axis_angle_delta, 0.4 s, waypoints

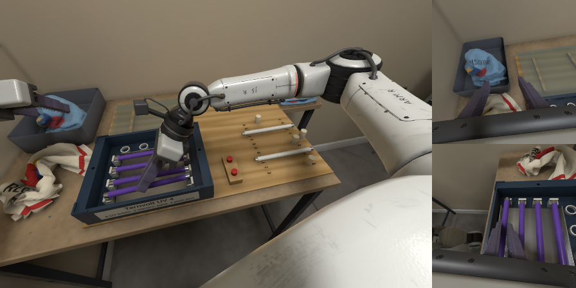R 429 21 880, -3 64 -77, 94 -25 -24, 14. L 712 190 985, 68 -18 -71, -25 -97 0, 70. Base. Head -28 47. Camera 140 -37 1272, 60 -32 -73, -47 -88 0

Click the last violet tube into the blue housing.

right position: 0.1 0.2 -1.2; rotation: 0.10 0.03 -0.99 0.5; gripper: 0.0
left position: 0.0 0.0 0.0
head: 0.1 0.0
